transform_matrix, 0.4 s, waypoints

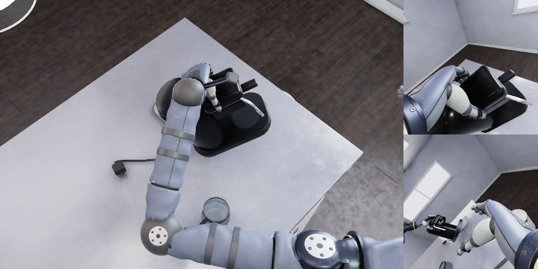R 484 -81 312, -9 99 -14, 100 8 -5, 96, tips 15 -12 123, 21 106 124, 4 106 125, -13 107 122, -28 104 102. L 540 439 303, 16 -33 -93, -98 -19 -9, 90, tips 19 10 123, 20 -95 125, 3 -94 126, -13 -94 122, -28 -105 102. Camera -166 469 1267, 51 0 -86, 1 -100 1
right matrix: 0.040 0.995 -0.091 0.484 0.142 0.085 0.986 -0.081 0.989 -0.052 -0.138 0.312; gripper: 0.096; thumb: 0.015 -0.012 0.123; index: 0.021 0.106 0.124; middle: 0.004 0.106 0.125; ring: -0.013 0.107 0.122; little: -0.028 0.104 0.102
left matrix: 0.149 -0.977 0.155 0.540 -0.922 -0.194 -0.335 0.439 0.357 -0.093 -0.929 0.303; gripper: 0.090; thumb: 0.019 0.010 0.123; index: 0.020 -0.095 0.125; middle: 0.003 -0.094 0.126; ring: -0.013 -0.094 0.122; little: -0.028 -0.105 0.102

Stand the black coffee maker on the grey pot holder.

right matrix: 0.038 0.995 -0.091 0.481 0.139 0.085 0.987 -0.083 0.990 -0.050 -0.136 0.313
left matrix: 0.310 -0.925 0.219 0.580 -0.884 -0.365 -0.291 0.509 0.349 -0.103 -0.931 0.313; gripper: 0.075; thumb: 0.018 -0.039 0.120; index: 0.020 -0.051 0.117; middle: 0.004 -0.067 0.121; ring: -0.012 -0.085 0.122
